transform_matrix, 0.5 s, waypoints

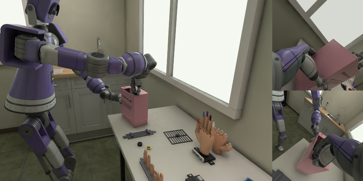R 519 -55 238, 0 1 -100, -32 95 1, 30, tips 15 24 125, 24 70 126, 7 69 125, -10 40 66. L 493 108 113, 32 -94 -9, -95 -32 0, 96, tips 15 15 122, 21 -105 124, 4 -99 126, -13 -99 122. Base. Camera 348 -1075 607, 16 93 -33, 99 -16 0
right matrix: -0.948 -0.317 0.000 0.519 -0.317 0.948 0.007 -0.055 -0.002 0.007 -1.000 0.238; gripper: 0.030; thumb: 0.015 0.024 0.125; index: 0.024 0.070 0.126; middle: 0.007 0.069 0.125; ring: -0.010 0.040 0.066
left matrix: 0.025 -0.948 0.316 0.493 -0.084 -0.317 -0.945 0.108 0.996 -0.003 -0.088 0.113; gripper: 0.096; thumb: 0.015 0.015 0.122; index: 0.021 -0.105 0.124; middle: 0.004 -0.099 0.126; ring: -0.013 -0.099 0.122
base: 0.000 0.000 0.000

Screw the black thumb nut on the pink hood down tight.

right matrix: -0.944 -0.331 0.002 0.519 -0.331 0.944 0.000 -0.055 -0.002 -0.001 -1.000 0.238; gripper: 0.020; thumb: 0.015 0.031 0.124; index: 0.024 0.063 0.125; middle: 0.007 0.064 0.125; ring: -0.010 0.040 0.065
left matrix: 0.028 -0.948 0.316 0.493 -0.085 -0.317 -0.945 0.107 0.996 0.000 -0.090 0.113; gripper: 0.087; thumb: 0.015 -0.007 0.126; index: 0.020 -0.084 0.129; middle: 0.004 -0.088 0.125; ring: -0.013 -0.095 0.123
